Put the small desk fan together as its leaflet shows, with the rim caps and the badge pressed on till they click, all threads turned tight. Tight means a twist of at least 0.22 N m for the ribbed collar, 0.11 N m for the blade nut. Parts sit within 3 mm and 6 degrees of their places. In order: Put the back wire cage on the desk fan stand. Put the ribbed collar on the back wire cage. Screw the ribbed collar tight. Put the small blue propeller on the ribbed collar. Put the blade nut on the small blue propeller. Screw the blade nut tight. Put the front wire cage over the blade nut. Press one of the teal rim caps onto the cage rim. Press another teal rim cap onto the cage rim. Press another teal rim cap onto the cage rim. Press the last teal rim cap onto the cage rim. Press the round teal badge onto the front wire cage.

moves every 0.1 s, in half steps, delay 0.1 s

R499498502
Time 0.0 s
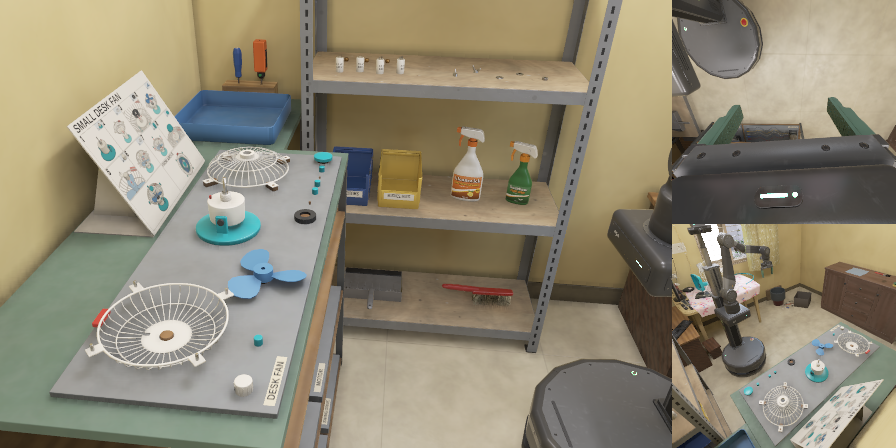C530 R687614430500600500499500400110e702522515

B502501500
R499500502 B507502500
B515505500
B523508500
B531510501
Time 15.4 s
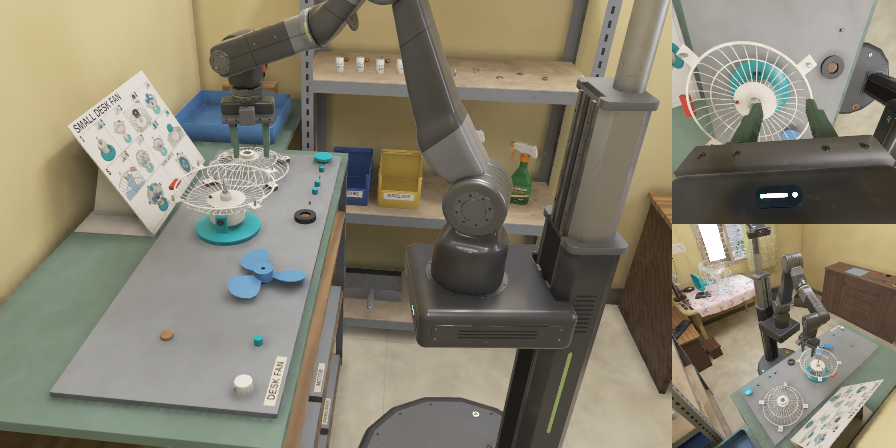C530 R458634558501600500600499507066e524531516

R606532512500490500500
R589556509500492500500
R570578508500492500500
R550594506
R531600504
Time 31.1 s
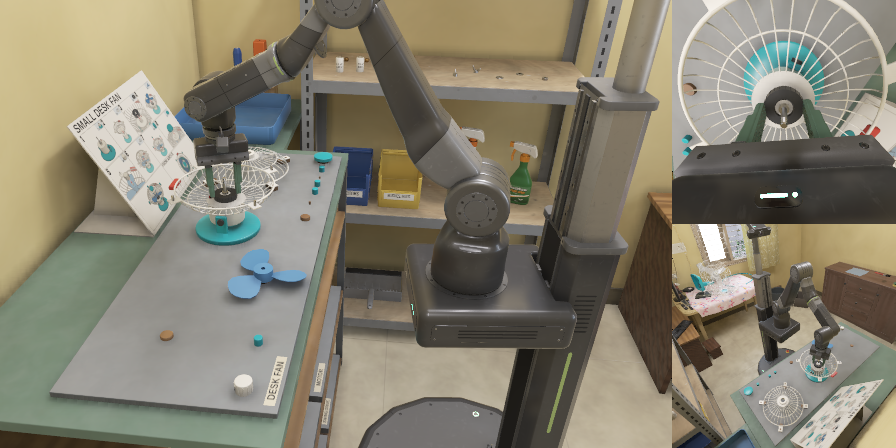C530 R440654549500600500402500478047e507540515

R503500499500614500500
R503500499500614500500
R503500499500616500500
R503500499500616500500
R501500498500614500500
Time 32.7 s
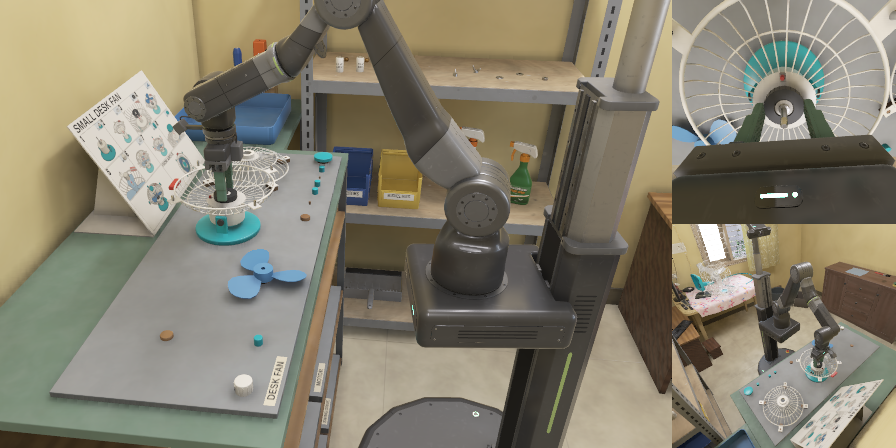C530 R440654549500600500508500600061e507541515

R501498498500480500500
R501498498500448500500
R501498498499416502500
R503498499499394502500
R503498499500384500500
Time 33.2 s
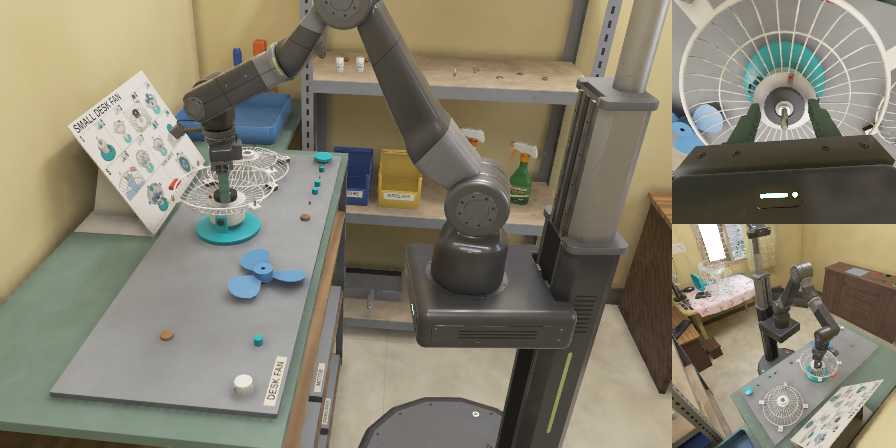C530 R440654549500600500464500593061e507540515

R503498499500380500500
R503500499500380500500
R502498501500380500500
R501498498500380500500
R501498498500380500500
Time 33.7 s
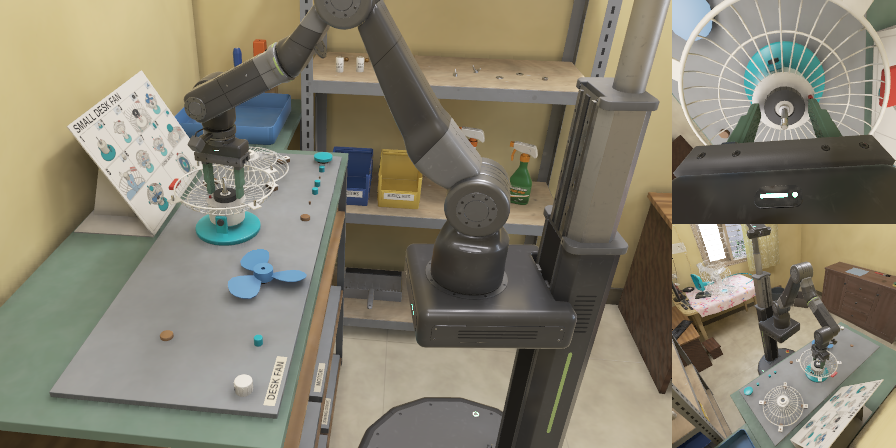C530 R440654549500600500400500510061e507541515

R503500499500380500500
R503498499500380500500
R503498499500380500500
R503498499500378500500
R503498499500378500500
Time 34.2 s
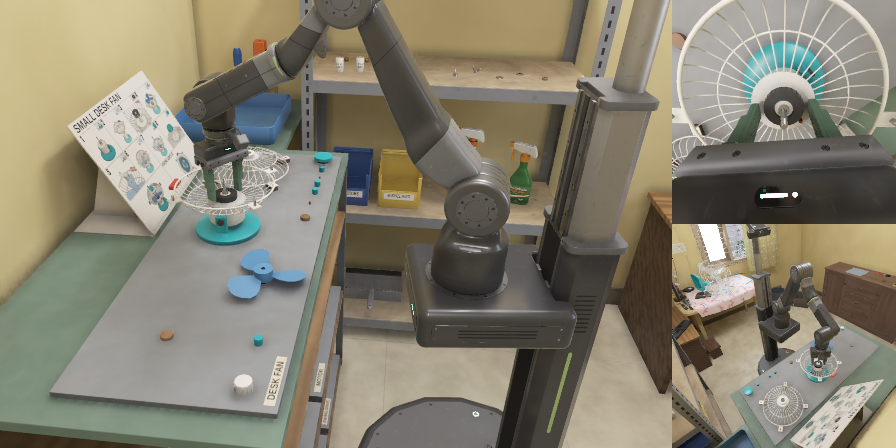C530 R440654549500600500438500422061e507540515

R503498499500380500500
R501498498500380500500
R501500498500380500500
R503500499500380500500
R502498501500380500500
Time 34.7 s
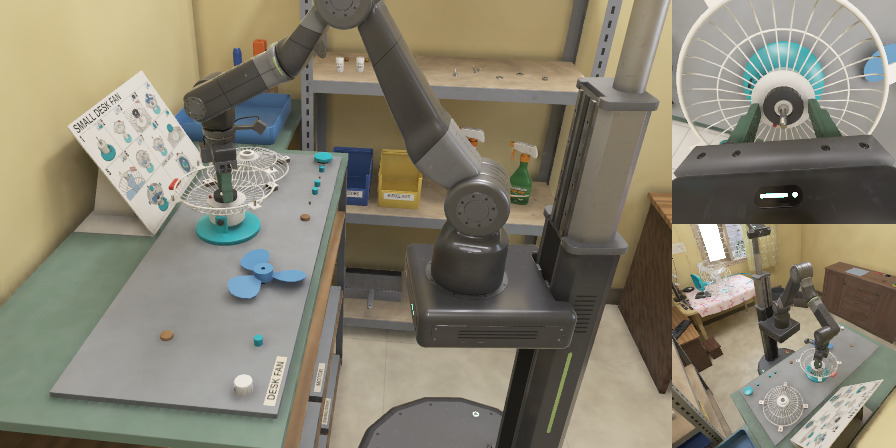C530 R440654549500600500543500410061e507541515

R502498501500380500500
R503498499500380500500
R503498499499380502500
R501498498499380502500
R501498498500388500500
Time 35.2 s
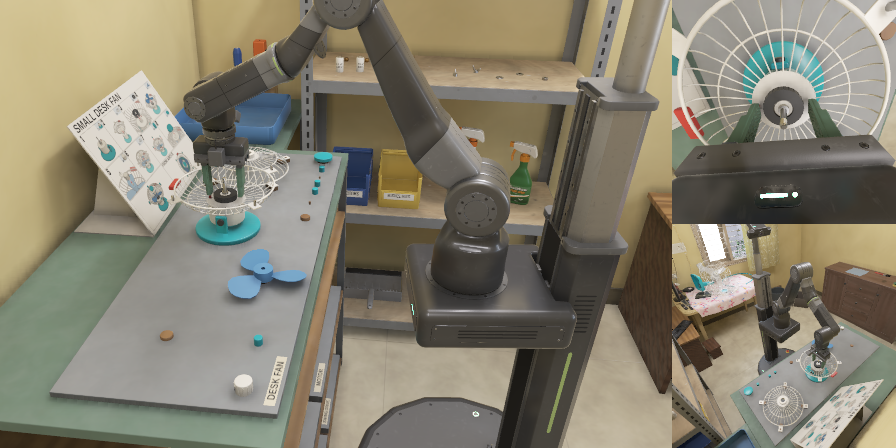C530 R440654549500600500600500509061e507540515

R501498498502402501500
R503498499500430500460
R503498499500466500460
R503500499500492500460
hold
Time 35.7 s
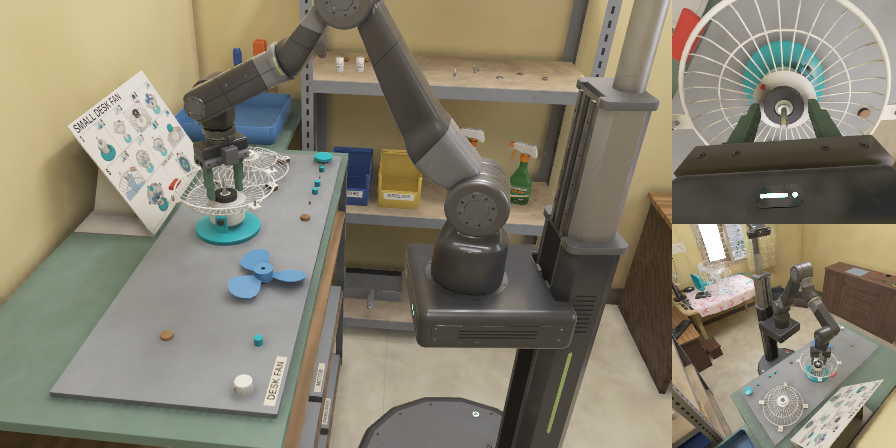C530 R440654549500600500575500566052e507541515

R503498499500502500490
R503498499500500500490
R503498499500518500490
R503498499500552500500
R503498499500584500500
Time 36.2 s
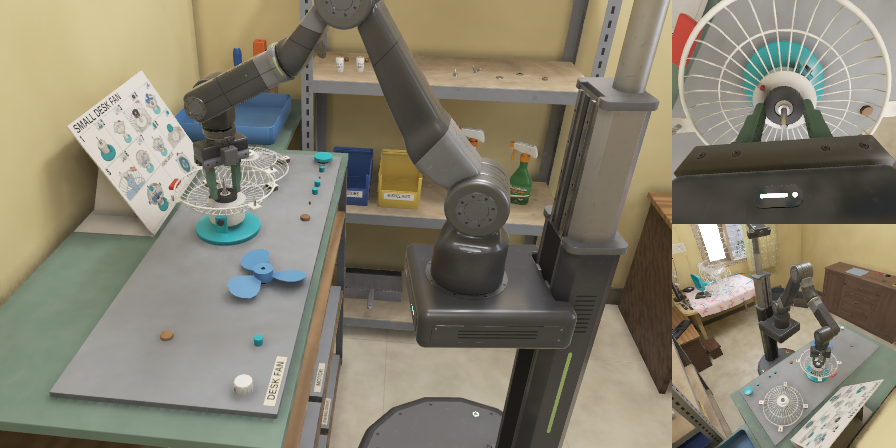C530 R440654549500600500581500558047e507540515

R503500499500606500500
R503500499500616500500
R503500499500620500500
R503500499500620500500
R503500499500620500500
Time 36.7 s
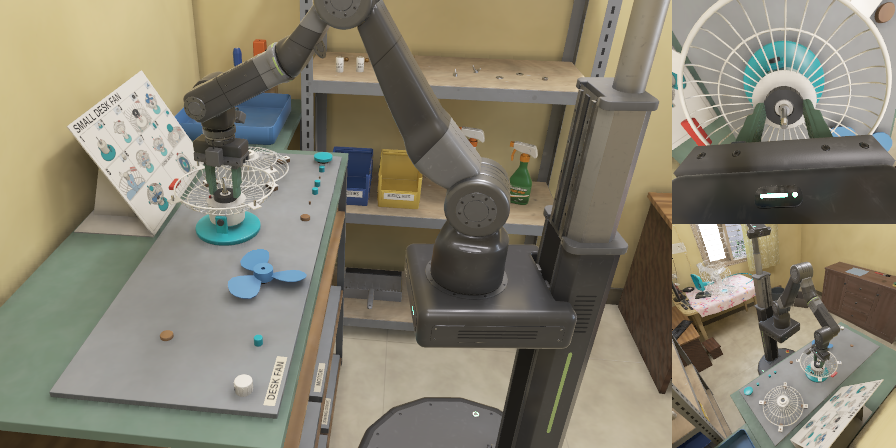C530 R440654549500600500588500453047e507541515

R503500499500620500500
R503500499500620500500
R503500499500620500500
R503500499500620500500
R503500499500620500500
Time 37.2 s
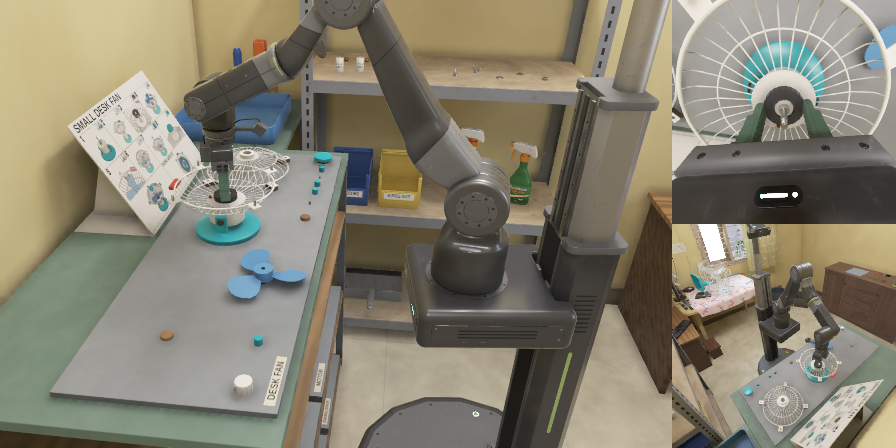C530 R440654549500600500497500400047e507541515

R503500499500622500500
R503500499500622500500
R503500497500620500500
R503500497500620500500
R503500497500620500500
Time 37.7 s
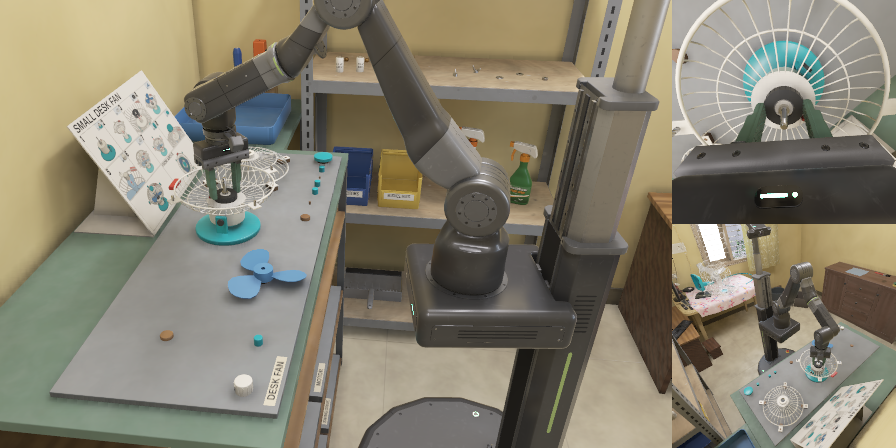C530 R440654549500600500414500448047e507541515

R503500497500620500500
R503500497500620500500
R503500497500620500500
R501500498500620500500
R501500498500620500500
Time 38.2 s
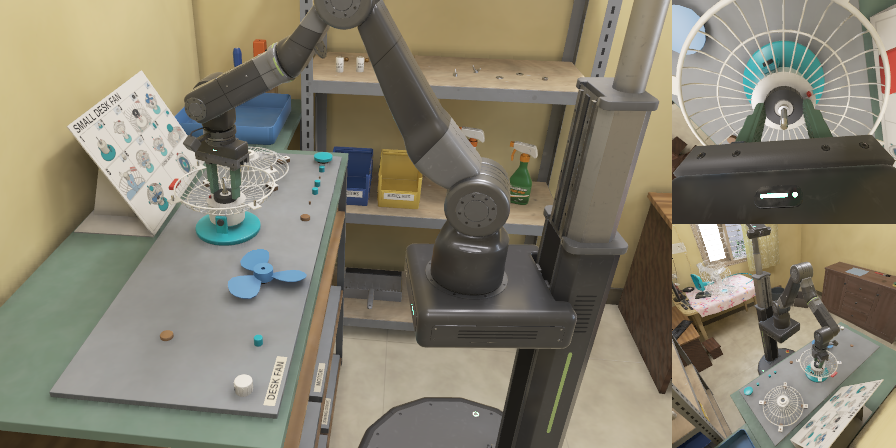C530 R440654549500600500416500554047e507540515

R501500498500622500500
R501500498500614500500
R501500498500598500500
R501500498500568500500
R501500498500532500500
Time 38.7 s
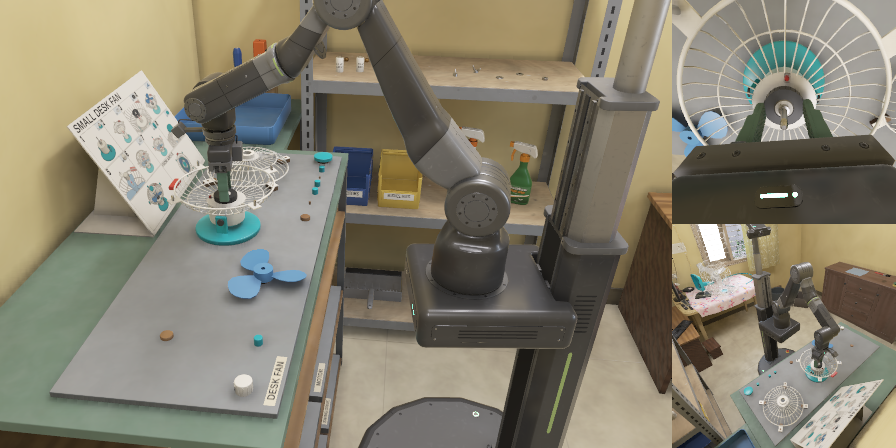C530 R440654549500600500503500600047e507541515

hold
hold
R501500498499500502514
hold
hold
hold
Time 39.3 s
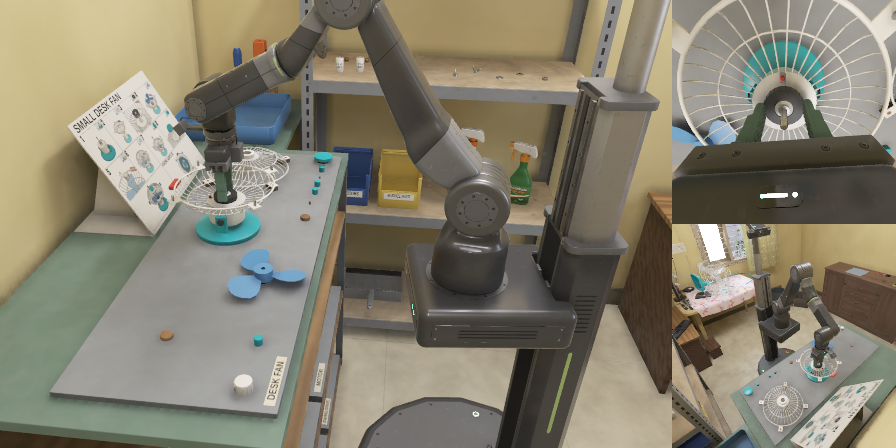C530 R440654549500600500507500600047e507541515

hold
hold
R503498499500494500500
R503498499500466500500
R503498499500432500500
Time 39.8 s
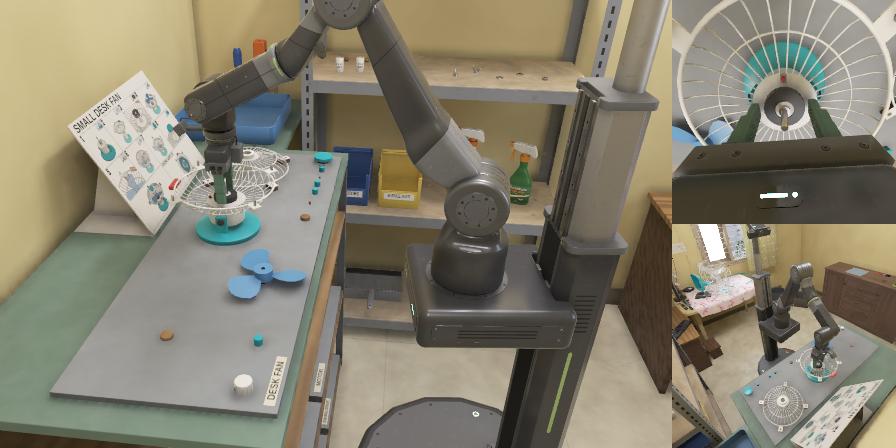C530 R440655549500600500506500600061e507541515

R503498499500406500500
R503498499500390500500
R503498499500382500500
R503498499500382500500
R502498501500382500500
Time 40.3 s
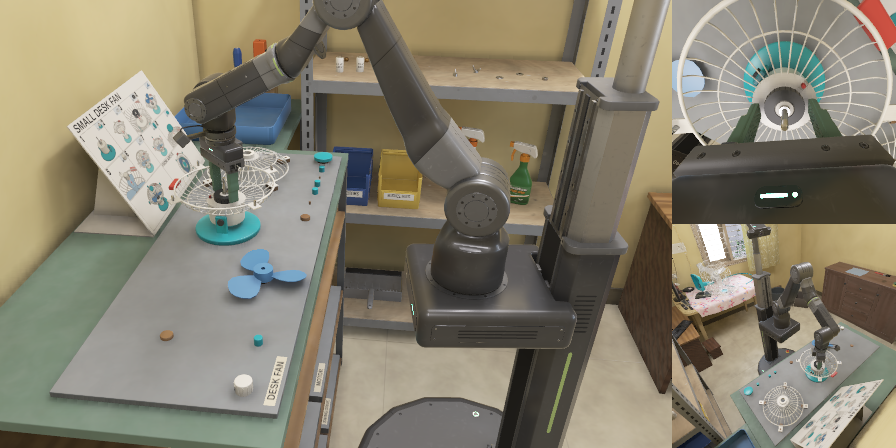C530 R440655549500600500428500570061e507541515

R500498500500382500500
R501498498500382500500
R503498499500384500500
R503498499500396500500
R503498499500414500460
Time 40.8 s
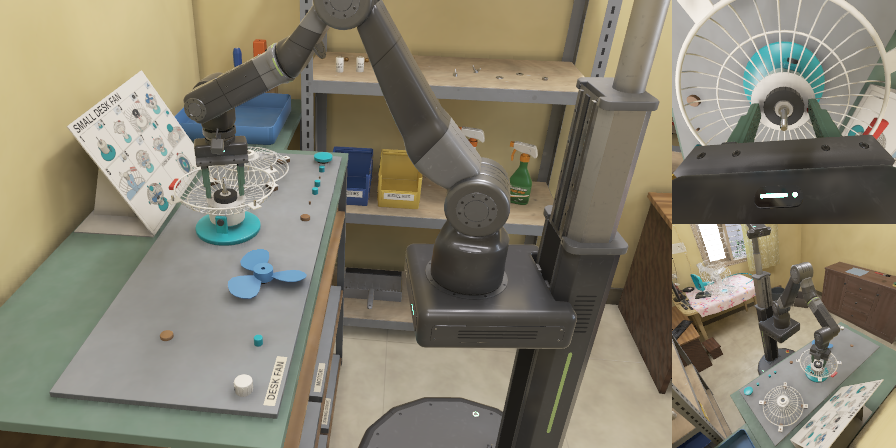C530 R440655549500600500408500460061e507541515

R501498498500448500460
R503498499500482500460
hold
R503500499500500500490
R503500499500500500490
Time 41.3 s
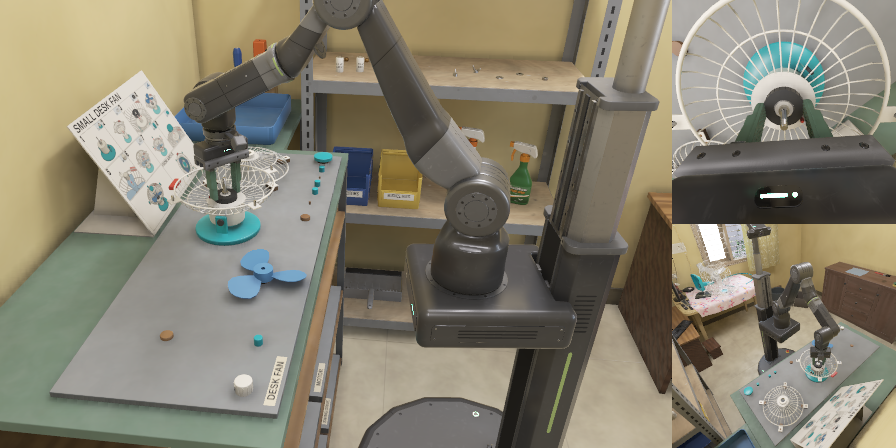C530 R440654549500600500425500434047e507541515

R503500499500506500490
R503500499500530500500
R503500499500560500500
R503502499500584500500
R503502499500596500500
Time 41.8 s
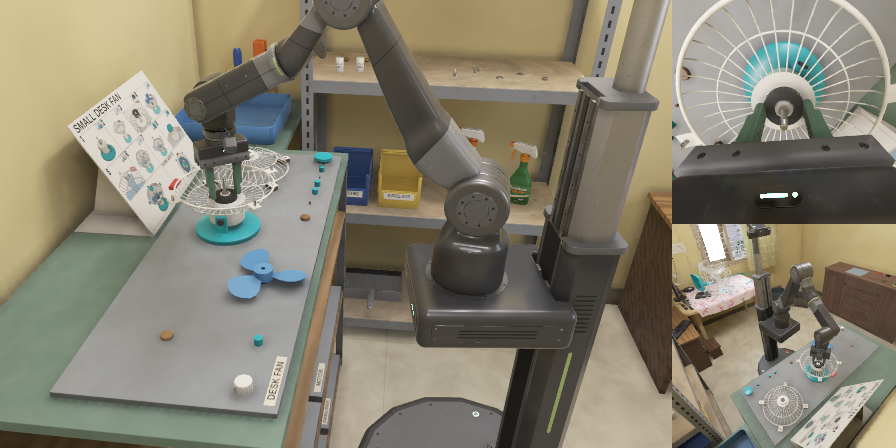C530 R440654549500600500406500467047e507541515

R503504499500602500500
R503504499500604500500
R503504499500606500500
R503506499500604500500
R503506499500592500500
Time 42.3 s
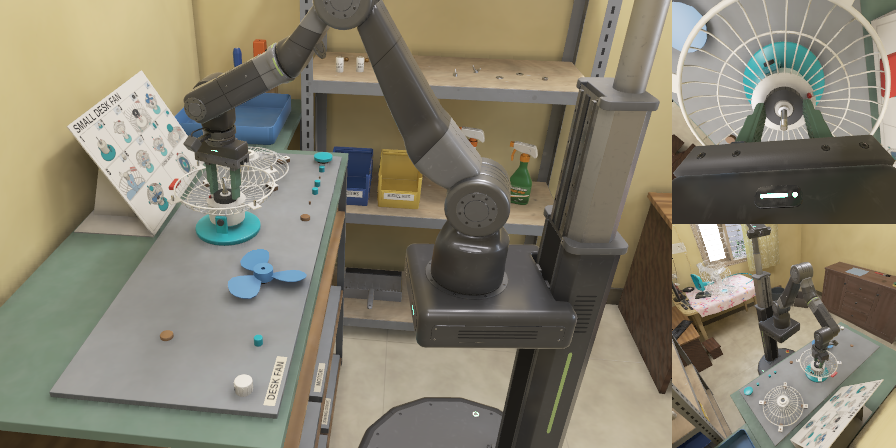C530 R440655549500600500418500558047e507541515

R503506499500576500500
R503506499500558500500
R503506499500546500500
R503506499500544500500
R503506499500546500500
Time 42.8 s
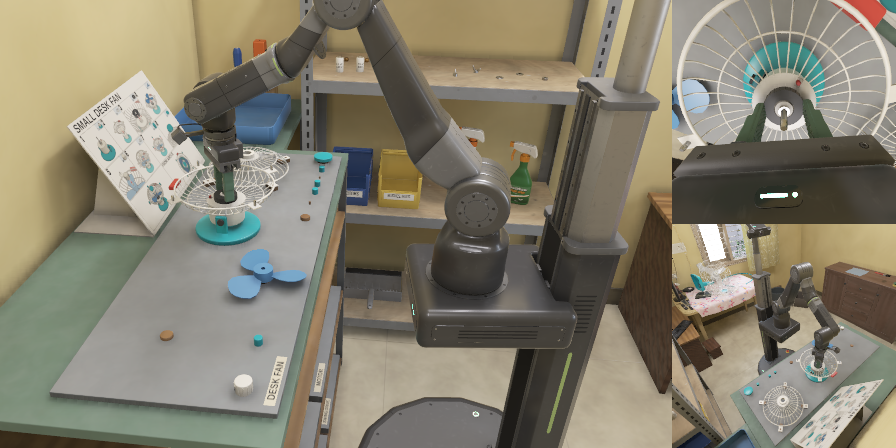C530 R440655549500600500456500590047e507541515

R503506499500544500500
R503506499500538500500
R503506499500526500500
hold
hold
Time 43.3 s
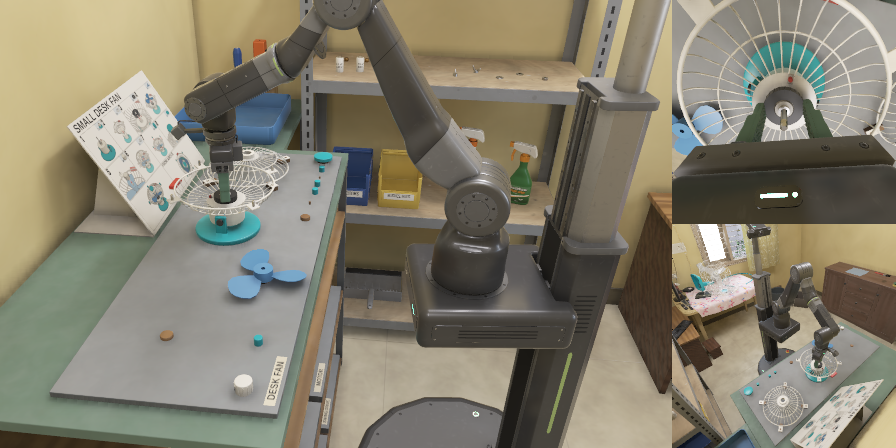C530 R440655549500600500484500599047e507541515

R503502499
R503500499500504500514
R503498499
hold
hold
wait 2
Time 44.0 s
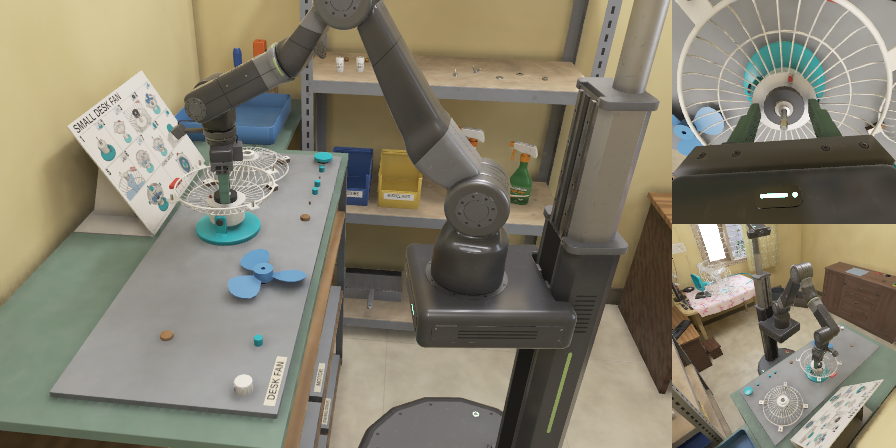C530 R440655549500600500485500599061e507541515

R503494499
R503472497
R505448493
R516432478
R529428462
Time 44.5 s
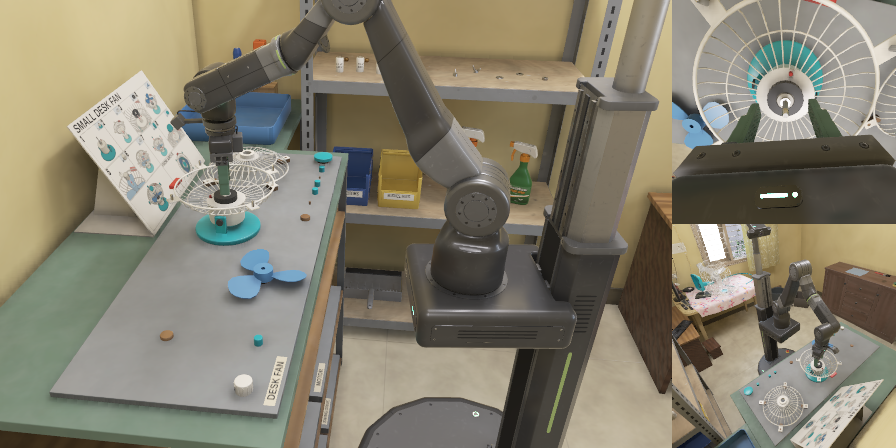C530 R442646547500600500486500599061e512537513

R541440443500498500500
R548460427500496500496
R552480411501492498500
R554494401501488498500
R553512394500486500500
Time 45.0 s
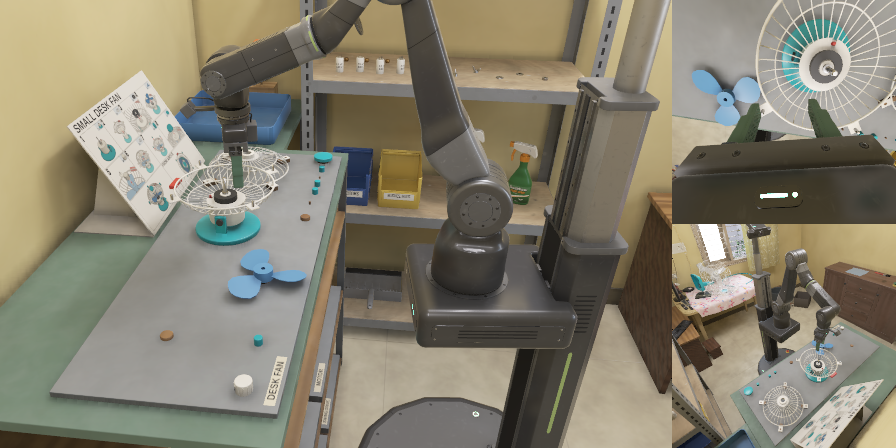C530 R454636527500600501480499598061e528528503

R551526394498484499500
R546544400498482499500
R540560410498482499500
R532578429498482499500
R522586448499486502500
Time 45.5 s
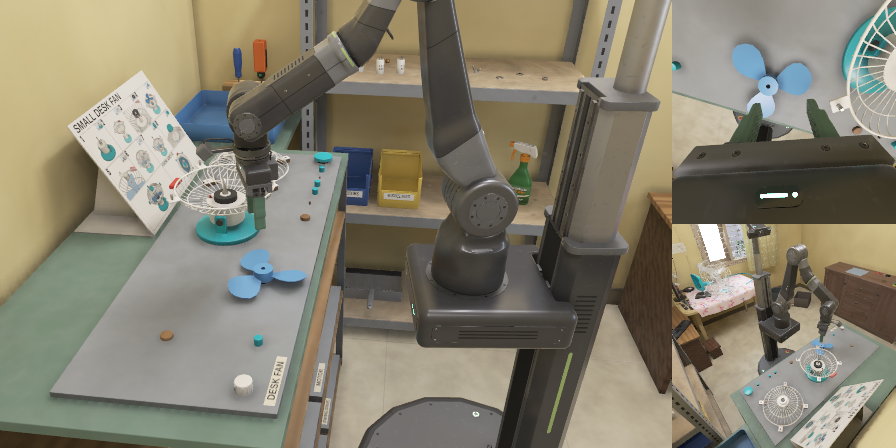C530 R465650502500600500465500594057e530527494

R512576470499490502500
R505554487498494499500
R503526499
R502508501
hold
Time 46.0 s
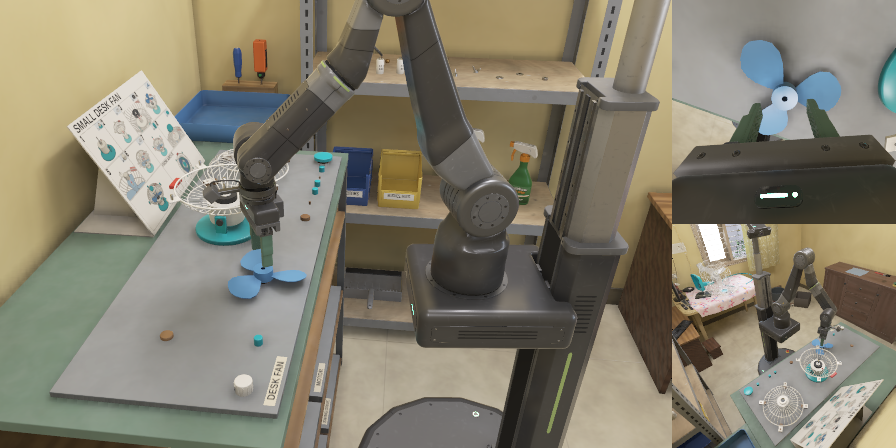C530 R466662498500600500460500592057e522530491

hold
R502498501
hold
R501498503
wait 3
R502518501
R502536501
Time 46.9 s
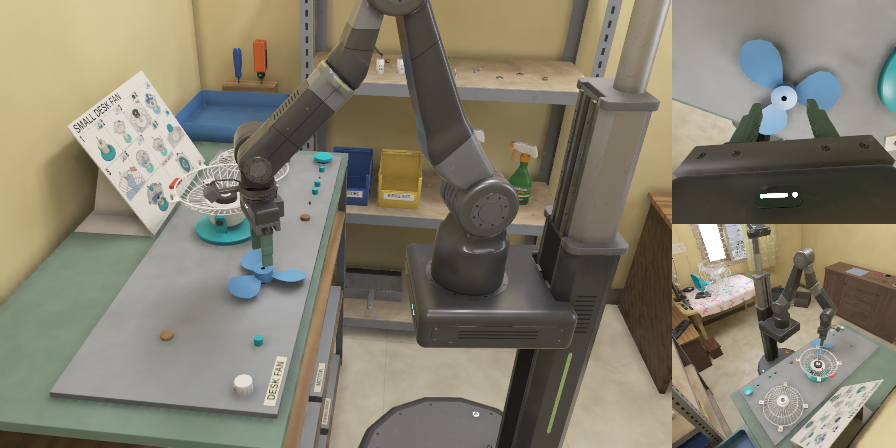C530 R466662499500600500460500592057e521531491

R502542501
R502534501
R502520501
hold
hold
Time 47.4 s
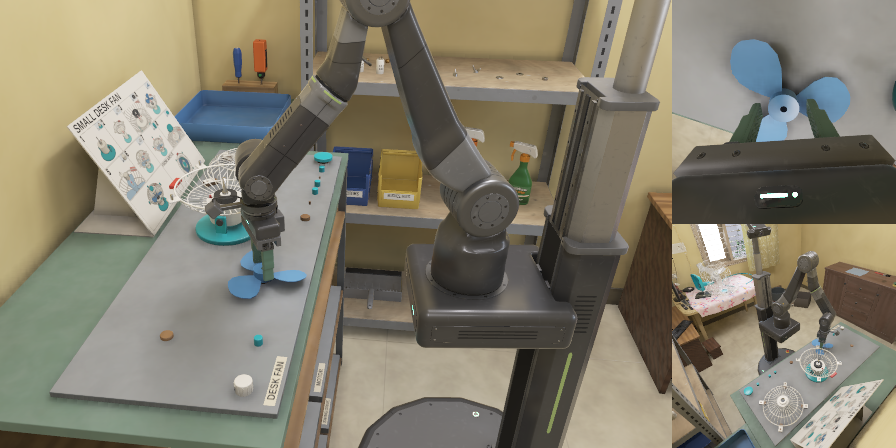C530 R466671499501600500460500592057e515534490

R503498499499500502460
R503498499500500500460
R502498501502500501460
hold
R502500501500500500460
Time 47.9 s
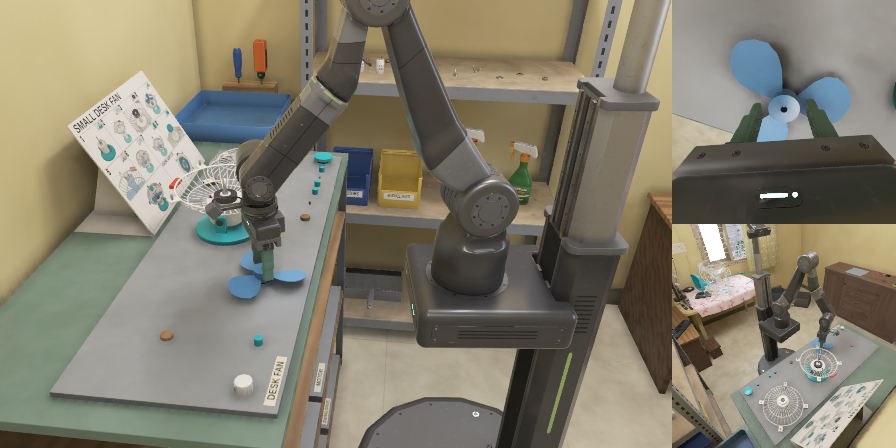C530 R466671499500600500460500592039e515534490

R502500501500500500490
R502500501500500500490
R503500499500500500490
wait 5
R502476501
R502450501500498500500
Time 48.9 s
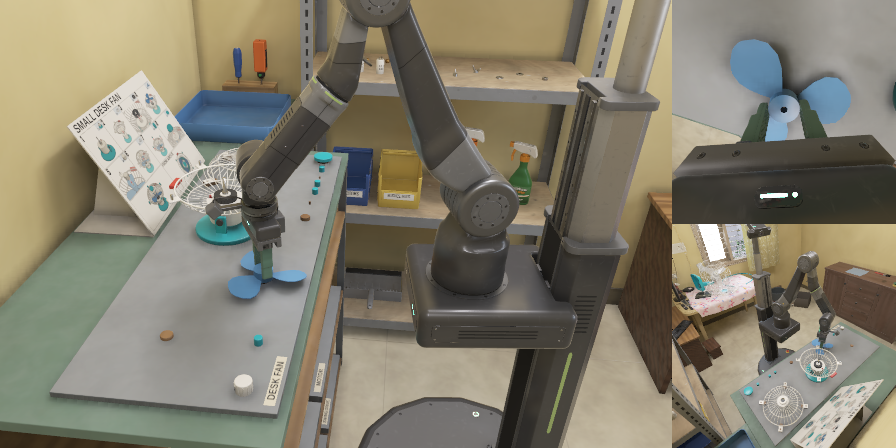C530 R466669499500600500460500592039e517533490

R505432498499490502500
R509424495500480500500
R514408493500464500500
R518400493500452500500
R516410504500452500500
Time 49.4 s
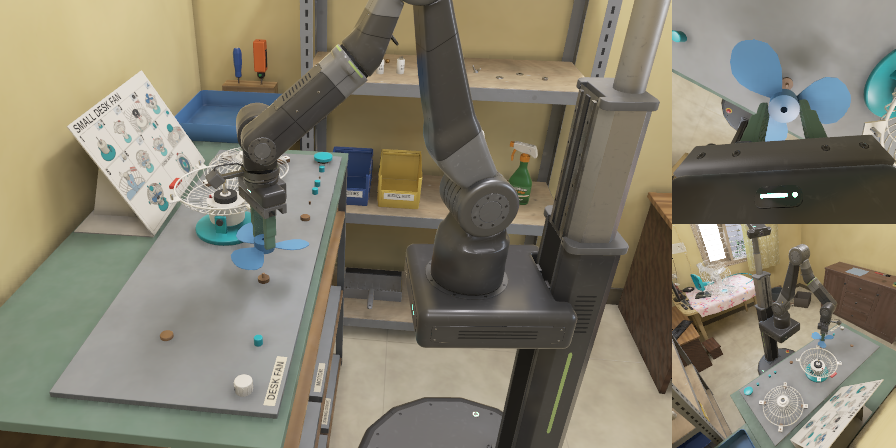C530 R469647497499600500439499579039e536525493

R505428524501454498500
R487448551501450498500
R468460576501442498500
R453474591500434500500
R446482599500428500500
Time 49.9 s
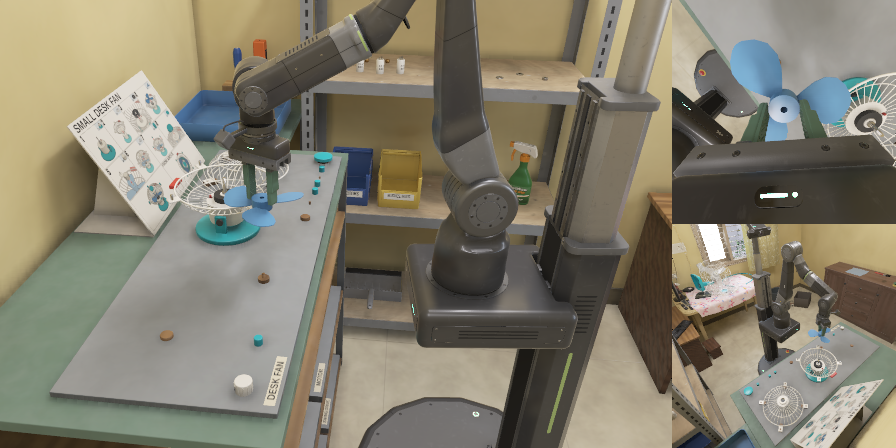C530 R464634512500600500408500539039e539523498

R441490599502428501500
R439494598502430501500
R439500598502434501500
R441502594502440501500
R449506580502454501500
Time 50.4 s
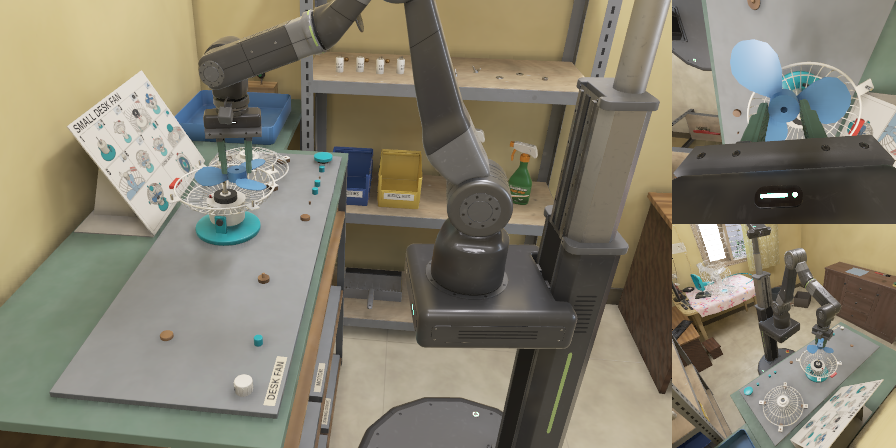C530 R447633538500600500402500478039e523530508

R460510564502468501500
R473514543500482500500
R483516525
R493512512
hold
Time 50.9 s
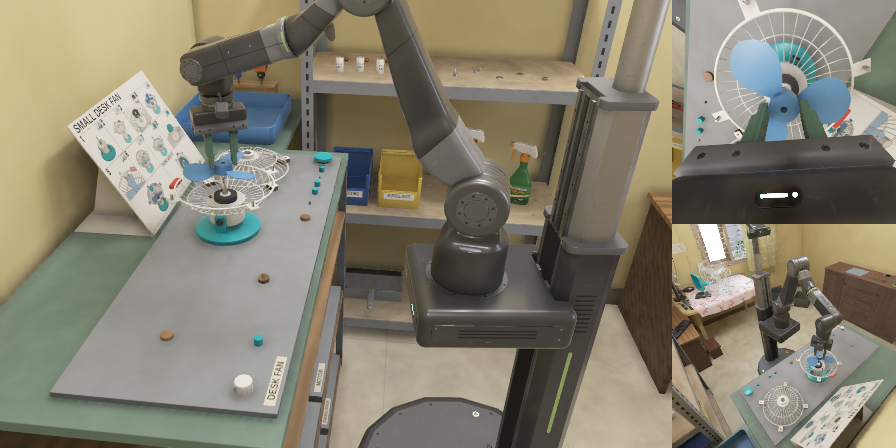C530 R440636549500600500407500463039e515535513

hold
hold
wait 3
R502498496
hold
hold
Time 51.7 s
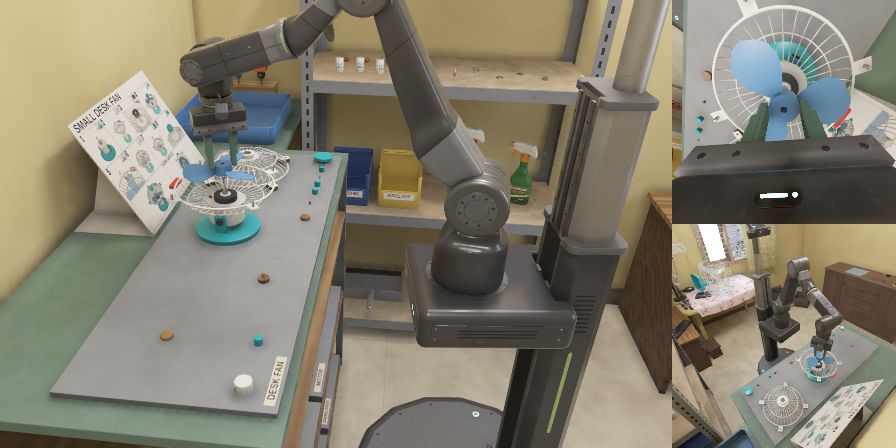C530 R440636549500600500407500464039e514535513

hold
R503510499502500501500
R503520499
R503522499
R503518499
